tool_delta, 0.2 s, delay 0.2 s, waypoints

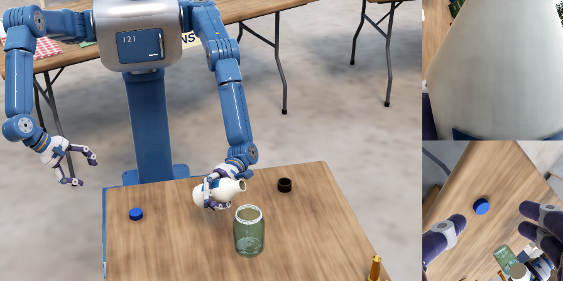R -416 1000 1366, 61 77 15, 48 -52 71, 51, tips 0 -35 145, 12 34 147, -12 34 147. L -47 978 1174, -41 1 -91, -45 -87 19, 0, tips 0 11 141, 12 -2 142, -12 -1 142. Camera 1149, -2 55 83, 100 4 0

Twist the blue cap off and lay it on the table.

R500500499t500500500i500500500m500500500 L499500501500500492500t500483492i500509497m500507498
